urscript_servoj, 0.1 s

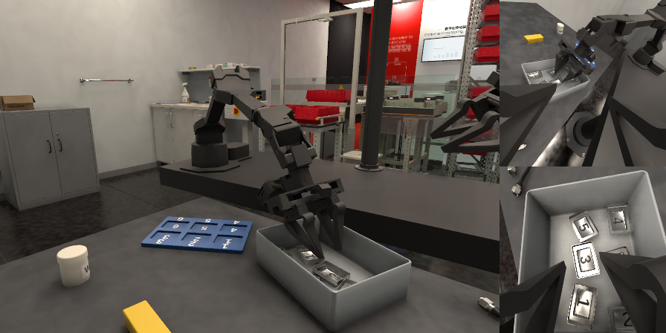R joints 57 53 49 11 47 158, 402 108 850, 16 50 -85, 96 -29 1, 44. L joints 18 -24 138 66 50 93, 300 243 1024, 22 -81 -55, -93 -34 13, 66. Camera 854 283 1107, -78 -57 -25, -59 81 -1
servoj([0.9947, 0.9331, 0.8619, 0.1869, 0.8231, 2.7615]) # right
rq_move(86) # right
servoj([0.3072, -0.4229, 2.4146, 1.1517, 0.8807, 1.6313]) # left
rq_move(0) # left

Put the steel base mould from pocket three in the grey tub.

servoj([0.9917, 0.8356, 0.9242, 0.1778, 0.8599, 2.7693]) # right
rq_move(1) # right
